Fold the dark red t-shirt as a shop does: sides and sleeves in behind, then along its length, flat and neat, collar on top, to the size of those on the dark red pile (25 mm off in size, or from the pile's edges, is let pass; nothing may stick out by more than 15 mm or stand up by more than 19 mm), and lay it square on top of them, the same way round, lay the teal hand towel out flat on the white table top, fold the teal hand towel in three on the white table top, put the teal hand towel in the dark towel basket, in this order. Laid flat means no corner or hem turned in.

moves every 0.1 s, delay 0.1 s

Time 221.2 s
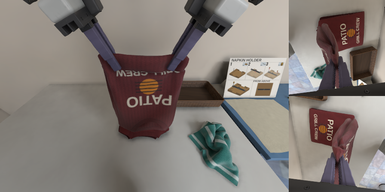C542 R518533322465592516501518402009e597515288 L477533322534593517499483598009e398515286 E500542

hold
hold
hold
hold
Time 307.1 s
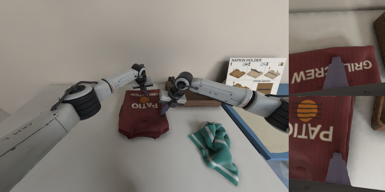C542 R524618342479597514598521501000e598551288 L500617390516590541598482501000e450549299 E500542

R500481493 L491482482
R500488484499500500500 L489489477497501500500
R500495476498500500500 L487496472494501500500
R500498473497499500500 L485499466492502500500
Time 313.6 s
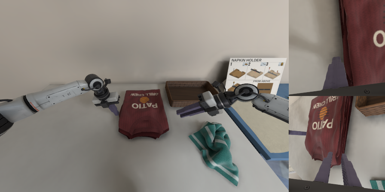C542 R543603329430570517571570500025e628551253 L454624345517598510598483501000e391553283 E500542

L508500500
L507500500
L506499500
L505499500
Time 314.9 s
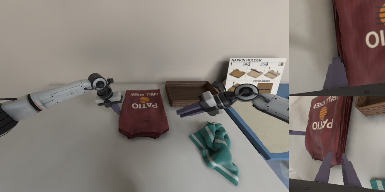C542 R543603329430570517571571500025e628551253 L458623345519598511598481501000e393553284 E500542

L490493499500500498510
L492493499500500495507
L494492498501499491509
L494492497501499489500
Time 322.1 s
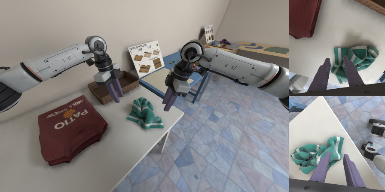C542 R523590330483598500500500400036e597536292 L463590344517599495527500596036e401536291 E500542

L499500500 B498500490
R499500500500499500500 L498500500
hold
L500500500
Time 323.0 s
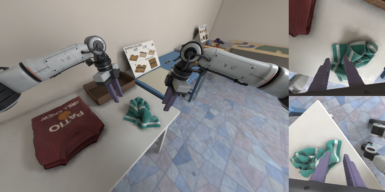C542 R523590330483599500501501400036e597536291 L463590344517598496527500596036e402536292 E500542

R492532498500499498500 L508535499501501502500
R493529499 L508532499501501502500
R494528499500500498500 L507529498501501502500
R495526499500500498500 L506528499501501502500
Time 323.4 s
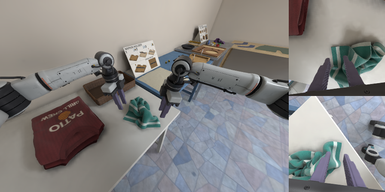C542 R520604329486599500502500400036e595542292 L467605343514599496529500596036e404542293 E500542

R495525500500500498500 L506525499501502501500
R496523500 L504524499500502501500
R497521500500499498500 L503522499500501502500
R498520500500499498497 L503520500501501502497
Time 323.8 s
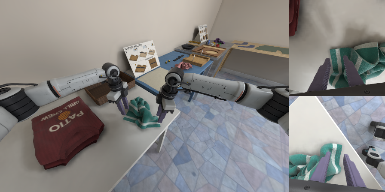C542 R518615329488599499502500400036e592547293 L469616343511599496531500595036e407547293 E500542

R498518500 L502517500501501502497
R498516500501500498497 L501515500501501502500
R499515501 L501513500
R499514502 L500512500
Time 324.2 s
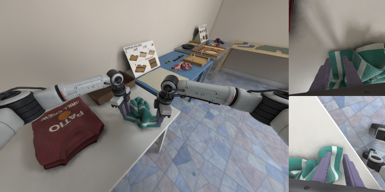C542 R517623329491600500503500400033e589550293 L470624343508600497533500595033e409550294 E500542

R500513502 L500511500
R500511501 L500509500
R500509501 L500507500
R500507501 L500506500
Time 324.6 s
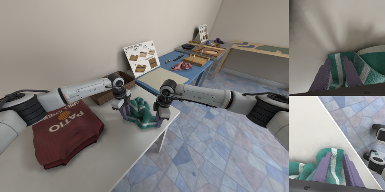C542 R517628330492600500503500400033e588553293 L470628343508600497533500595033e409553294 E500542

R500506501 L500505500
R500505501 L500504500
L499503500
R501503500 L499504500
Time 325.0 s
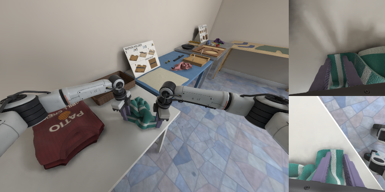C542 R517630331491600500503501400033e587554294 L470630343508600498533499595033e410554294 E500542

hold
R501503500499500500500
hold
hold
hold
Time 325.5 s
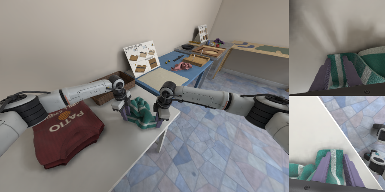C542 R517630331491600500503500400033e588554294 L470630343508600498533499595033e410554294 E500542

R501503500500500500497 L499503500499500500497
hold
L500503500500500500497
hold
hold
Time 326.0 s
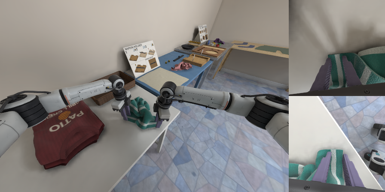C542 R517630331491600501503501400030e588554293 L470630343508600498533499595030e410554294 E500542

hold
R500503499499500499495 L499503499499500500495
hold
R501503499499500500500
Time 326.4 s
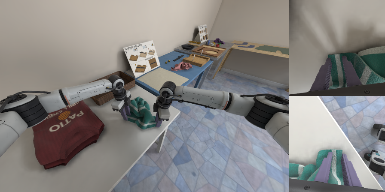C542 R517630331491600501503501400026e587554293 L470630343509600498533500594029e410554294 E500542

hold
R500503499499500500496 L500503500500500500496
hold
L499503499
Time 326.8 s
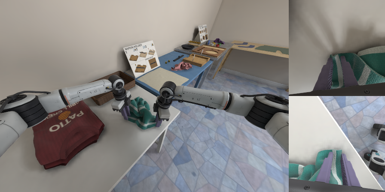C542 R517630331491600500503500400022e588554293 L470630343509600498533499594022e410554294 E500542

hold
R501502499499500500496 L499503499499500500495
hold
R500503500500500500500
hold
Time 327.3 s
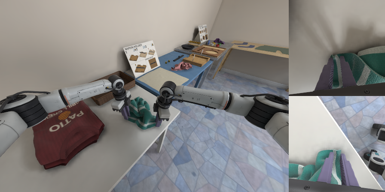C542 R517630331491600500503500400018e587554293 L470630343509600498533499594018e409554294 E500542

R501502499500500500495 L499503500499500501495
hold
R501503500
L499503499500500500500
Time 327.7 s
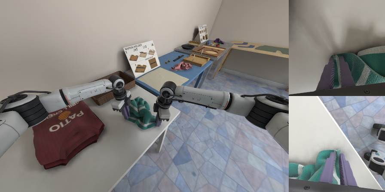C542 R517630331491600500503501400014e588554293 L470630343508600497533500594015e410554294 E500542

R500503500499500499496 L499503499500500500495
hold
R501503500500500500497
hold
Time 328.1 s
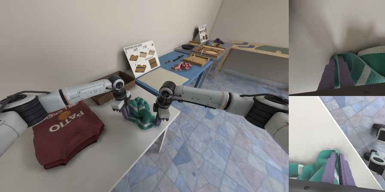C542 R517630331491600500503500400010e587554294 L470630343508600498533499594012e410554294 E500542

L500503500500500500494
L499503500500500500495
hold
hold
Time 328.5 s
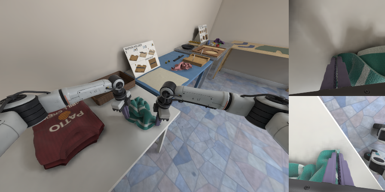C542 R517630331491600500503501400006e588554293 L470630343509600498533499594005e410554294 E500542

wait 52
R501502500 L499502499
hold
hold
R502493501500502500500 L498494499499497500500
R504484502500505500500 L496485499499494499500
R503479503500506501500 L496479499499494499500
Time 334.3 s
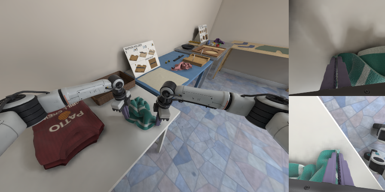C542 R517629331491600500502500400006e588553293 L469629343509600498531500595005e409553293 E500542

R503478503500506501500 L496477498499494499500
R503477503499506501500 L496476498500494499500
R503476503500505501500 L497476497500494499500
R503475503500505501500 L496475497499494499500
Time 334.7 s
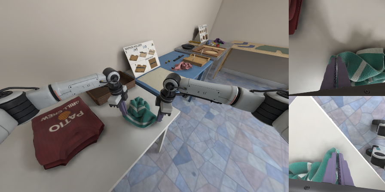C542 R519619332489599501493500400006e590549293 L467619342511599498522500597005e405549292 E500542

R503474503500505501500 L497475497500494499500
R503473503502502501500 L498473496502495498500
R503472502504498502500 L498472496503496498500
R505470502504496502500 L499470495504496498500
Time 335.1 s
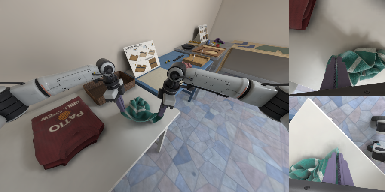C542 R520607333488599503487501401006e593544292 L466607340513599500514498599005e401545291 E500542

R505469502504496502500 L500469494504496497500
R505468502504496502500 L500468493504496497500
R505467501505496502500 L501467492504496497500
R505466500505496502500 L502466493504497497500
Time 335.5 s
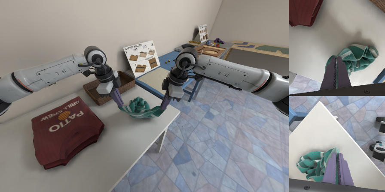C542 R522593334484598509493508401006e597539291 L466594338517598508507491599005e395539288 E500542

R505466500504496502500 L501466493503497498500
R505467500504496501500e507484495 L501466493503496498500
R504467499505496501500e506483495 L501467494504497498500
R503467499506497501500 L501468495506498498500
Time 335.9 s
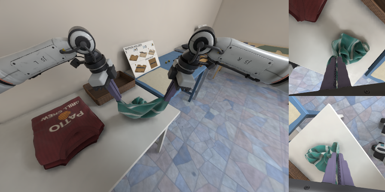C542 R524579334480597515498515401006e601533288 L466578335520597515501485599005e392534286 E500542

R502467499507499501500 L501468496507500498500
R502467499508500501500 L501467496508501499500
R502467498508500501500 L500467496508500499500
R502467498508500501500 L500467496508500499500
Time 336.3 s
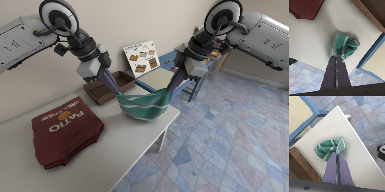C542 R525564334478594525501526403006e603526286 L467564333522594525500474597005e390528284 E500542

R502467498508499501500 L500467497508500499500e498484495
R502467498508499501500 L501467497508501500500e499482495
R501467497508500501500 L501466497508501499500
R501467496508500501500 L501466497507500499500
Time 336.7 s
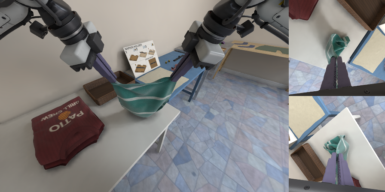C542 R526549333477590536501538407006e605521283 L467549331523590537500462593005e389521282 E500542

R501466496508499501500 L500467497507500499500
R501466496507499501500 L501467497508501499500
R500466496508500501500 L501466497508501499500
R499467495508500501500 L500466498508500499500
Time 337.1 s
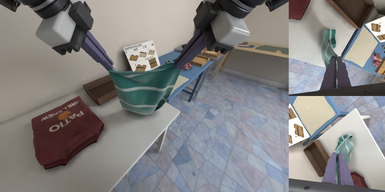C542 R527533331475585547501548413006e606515281 L467534330525585547500452587005e389515280 E500542

R499469495507500500500 L500469498508500499500
R499481497505500500500 L501481499505500500500
R499494499
hold
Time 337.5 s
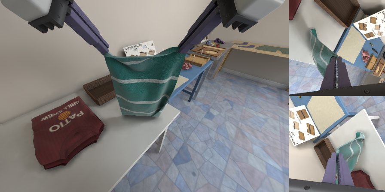C542 R526521329474579555500557418006e605510280 L467521329526579556499443582005e390510279 E500542

L500500500
R500500500
hold
hold
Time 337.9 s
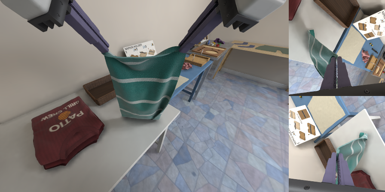C542 R526521329474579556500558418006e605510280 L468521329525579556500443582005e390510279 E500542

hold
hold
hold
hold
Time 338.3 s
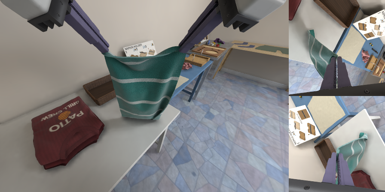C542 R526521329474579556500558418006e605510280 L468521329525579556500443582005e390510279 E500542

hold
hold
hold
hold
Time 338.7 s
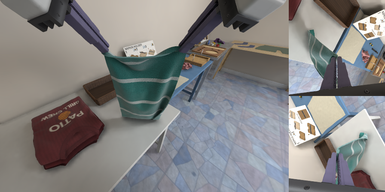C542 R526521329474579556500558418006e605510280 L468521329525579555500443582005e390510279 E500542

hold
hold
hold
hold
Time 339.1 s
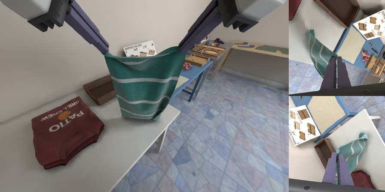C542 R526521329474579556500558418006e605510280 L468521329525579555500443582005e390510279 E500542

hold
hold
hold
hold
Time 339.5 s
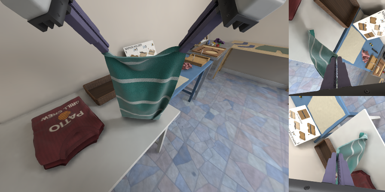C542 R526521329474579556500558418006e605510280 L468521329525579555499443582005e390510279 E500542

R501490498501500500500 L499491499501500500500
R502481497502500500500e499489495 L498482498503500500500
R502479497503500500500 L498478496503500500500
R502479497503500500500 L499479497503500500500
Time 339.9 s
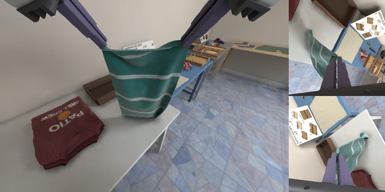C542 R527516328474578557500559419006e605507279 L467516328525578557499441581005e390508278 E500542

R501479498503500500500 L499479498503500500500
R501479498503500500500 L498479497503500500500
R501479497503500500500 L498479497503500500500
R502480497503500500500 L498480498503500500500
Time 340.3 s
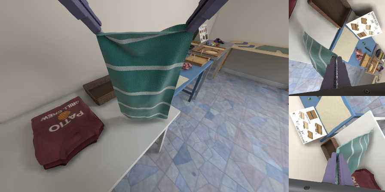C542 R528506327474575560500563422006e603503277 L466506327526575561499437578005e392504277 E500542

R501488498 L499488499
hold
R500500500 L500500500
hold
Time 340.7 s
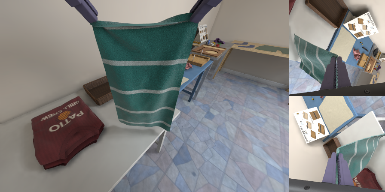C542 R528502326474574562500564423006e602501277 L466502326526574562500436577005e393502276 E500542

hold
hold
B498500499
B491500497
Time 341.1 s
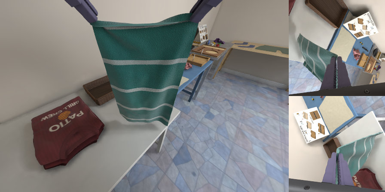C542 R528502326474574562500564423006e602501277 L466502326526574562500436577005e393502276 E500542

B481500493
B471500489
B461501485
R500499499 B453501482
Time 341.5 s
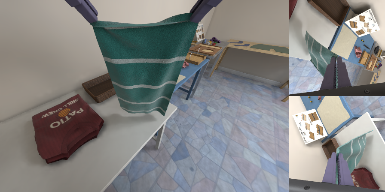C542 R528502326474574562500564423006e602501279 L466502326526574562500436577005e392502278 E500542

B446501479
L501499499 B441501477
R501499499 B437501476
B435501475
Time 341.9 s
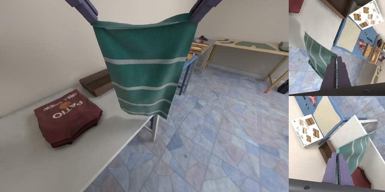C542 R528502327474574562500564423006e602501281 L466502326526574562500436577005e392502279 E500542

B434502475
R500500499 B436502475
B439502476
B443501478
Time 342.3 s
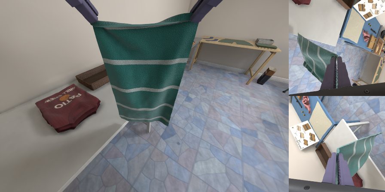C542 R528502326474574562500564423006e602501281 L466502326525574562499436577005e392502279 E500542

B449501481
B457500483
R499501502 L499501501 B465500486
B475500490
